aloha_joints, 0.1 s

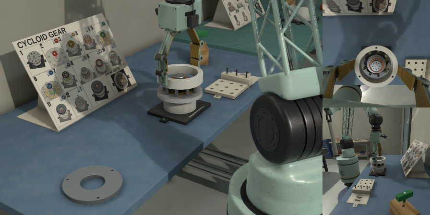R joints 105 22 123 0 35 -27, -121 -572 128, 0 0 -100, -98 -22 0, 149. Torso joints 31. Base. Camera 691 471 653, -52 -74 -44, -81 58 -2
[1.828, 0.383, 2.148, -0.001, 0.609, -0.478, 0.85, 0.031, 0.000, 0.000, 0.000]

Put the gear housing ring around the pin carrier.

[1.828, 0.393, 2.154, -0.001, 0.593, -0.478, 0.79, 0.031, 0.000, 0.000, 0.000]
